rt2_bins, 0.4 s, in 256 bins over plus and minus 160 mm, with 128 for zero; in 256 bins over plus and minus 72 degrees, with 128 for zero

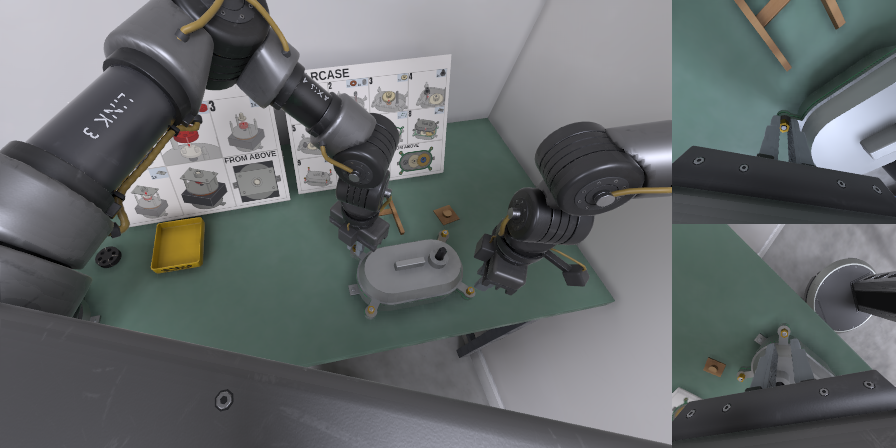R 395 -215 132, 1 0 -100, -97 23 -1, 20. L 448 32 75, 0 0 -100, -48 -88 0, 12. Base. Head 11 57. Camera 119 13 674, 53 10 -84, 19 -98 0

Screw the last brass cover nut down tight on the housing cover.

0 128 128 128 128 128 128 209 128 128 128 128 128 46 254 128 128 128 128 128
